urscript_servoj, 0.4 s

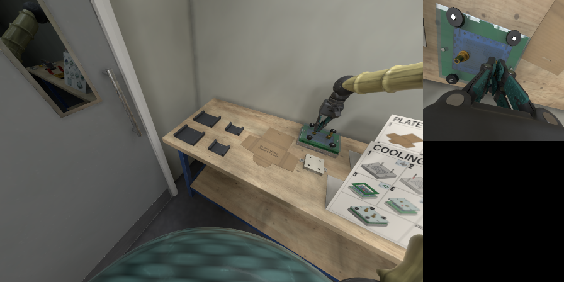R joints 139 44 11 85 -48 -60 35, 775 -572 105, 1 0 -100, 50 87 0, 5. Torso joints 595. Base. Camera 132 2 597, 72 3 -70, 4 -100 0
servoj([2.4281, 0.7732, 0.1867, 1.4850, -0.8332, -1.0456, 0.6110])
rq_move(244)
set_torso([0.595])
set_base([0.000, 0.000, 0.0000])

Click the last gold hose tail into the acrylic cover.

servoj([2.4174, 0.7725, 0.1852, 1.4865, -0.8334, -1.0331, 0.6118])
rq_move(255)
